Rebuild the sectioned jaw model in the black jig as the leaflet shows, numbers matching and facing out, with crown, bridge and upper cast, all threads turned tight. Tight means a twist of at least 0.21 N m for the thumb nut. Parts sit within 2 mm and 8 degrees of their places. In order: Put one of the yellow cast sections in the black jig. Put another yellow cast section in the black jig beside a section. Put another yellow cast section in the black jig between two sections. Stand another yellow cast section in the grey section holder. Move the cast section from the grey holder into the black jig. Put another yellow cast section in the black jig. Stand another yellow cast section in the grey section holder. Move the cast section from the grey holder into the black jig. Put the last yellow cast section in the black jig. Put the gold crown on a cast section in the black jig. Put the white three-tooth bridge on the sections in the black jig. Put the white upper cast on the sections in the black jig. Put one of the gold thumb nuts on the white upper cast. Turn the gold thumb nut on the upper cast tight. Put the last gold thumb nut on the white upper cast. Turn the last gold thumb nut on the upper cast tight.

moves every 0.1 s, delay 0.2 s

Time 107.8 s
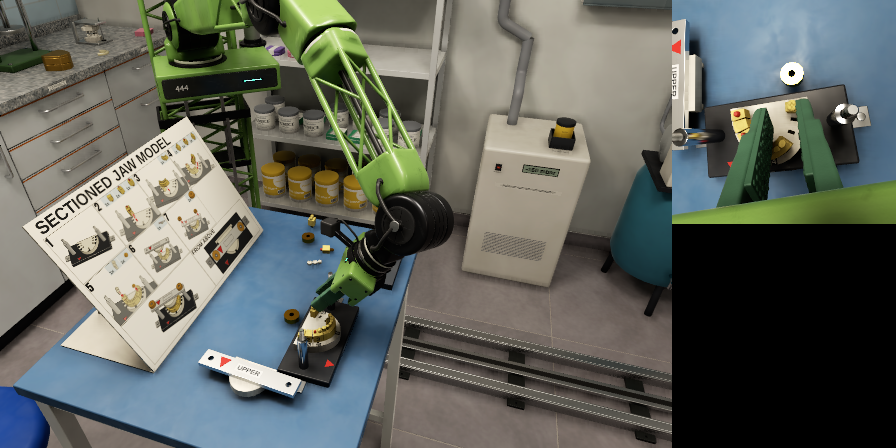C534 R489645402440579513521500598022e478534478

R509485488500481496500
R509486489500481497500
R507486491500481497500
R506488494500482498500
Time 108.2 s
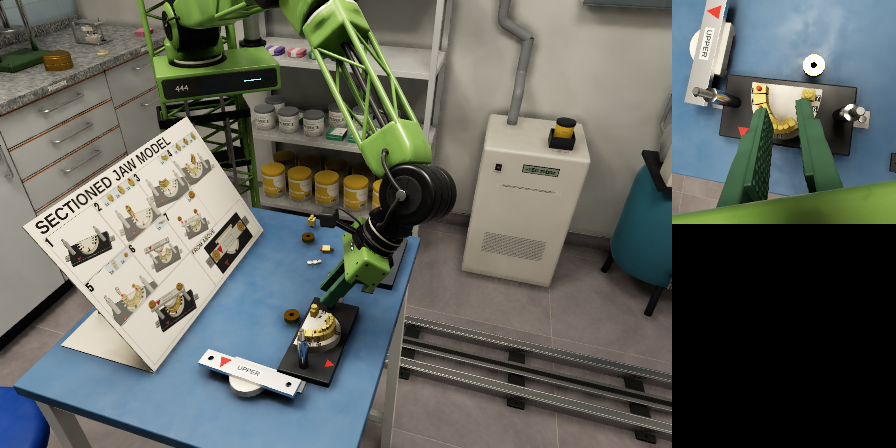C534 R493640397444583497493499600022e478524482

R506489496501482498500
R506491499502481499500
R505491502502481499500
R504492505502481500500
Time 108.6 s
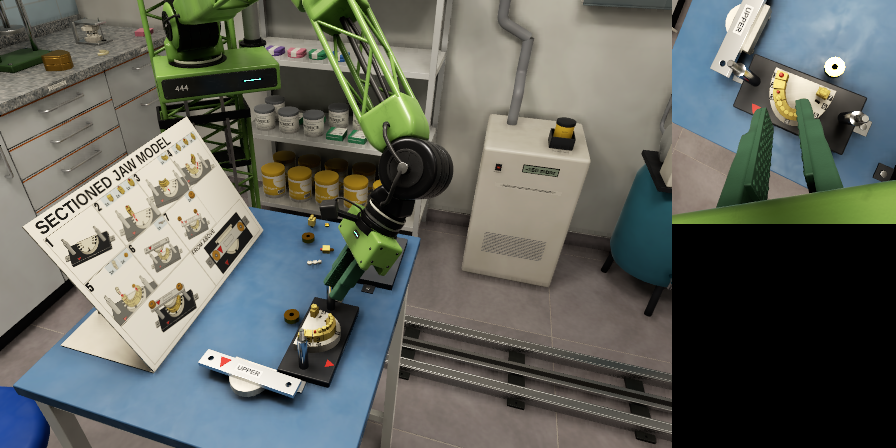C534 R496634394449584483466499594022e478515485

R504494506503481500500
R503496507504481501503
R502496508503482501503
R502497510503482501500
